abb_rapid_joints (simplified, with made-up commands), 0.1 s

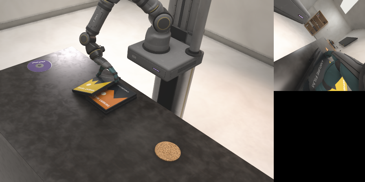R joints 31 41 5 113 -129 -65 23, 387 -8 28, 7 28 -96, -1 96 28, 81, tips 5 -29 90, 18 107 92, 4 108 93. Torso joints 504. Camera 1227 895 879, -62 -52 -59, -70 71 10
MoveAbsJ [31.3,40.5,5.3,112.8,-129.3,-64.9,23.4], v10, fine, tool0;
g_MoveTo 80.6;
Set_thumb [5.2,-29.0,90.4];
Set_index [18.2,107.2,92.1];
Set_middle [3.5,107.6,92.9];
Set_torso [504.2];

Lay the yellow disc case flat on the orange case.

MoveAbsJ [31.0,41.1,5.3,113.1,-129.2,-64.2,23.5], v40, fine, tool0;
Set_thumb [12.3,-21.4,96.5];
Set_index [18.0,101.9,95.4];
Set_middle [3.3,106.3,93.4];
